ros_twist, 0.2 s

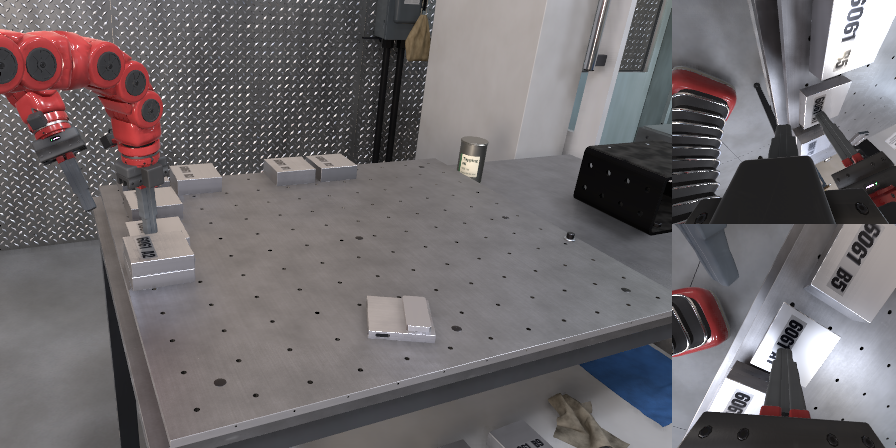R 675 -104 38, 10 0 -100, 94 -33 9, 0. L 646 7 72, -14 -57 -81, 67 -66 34, 0. Camera -163 -741 525, 87 28 -41, 34 -94 7

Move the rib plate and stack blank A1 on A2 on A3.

right_twist: {linear: {x: -0.005, y: 0.007, z: 0.002}, angular: {x: 0.00, y: 0.00, z: 0.00}}
right_gripper: {position: 0.001}
left_twist: {linear: {x: 0.000, y: -0.001, z: 0.000}, angular: {x: 0.00, y: 0.00, z: 0.00}}
left_gripper: {position: 0.000}
